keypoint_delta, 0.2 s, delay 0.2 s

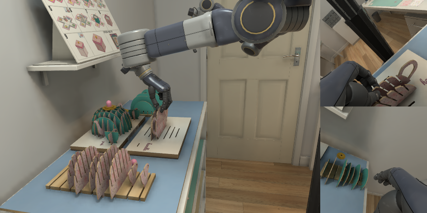R 112 120 1209, 0 100 0, -82 0 57, 96, tips 15 -12 123, 21 106 124, 4 106 125, -13 107 122, -28 104 102. L -19 307 882, 0 100 -1, -92 0 39, 0, tips 16 -42 124, 21 -56 125, 4 -54 122, -10 -40 66, -21 -39 60. Base. Camera 436, -2 32 95, 100 6 0

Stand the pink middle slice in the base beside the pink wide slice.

R500500500 L500504500501499501501499501t502486494i499506498m500505498r500500500l500500500 B500500500
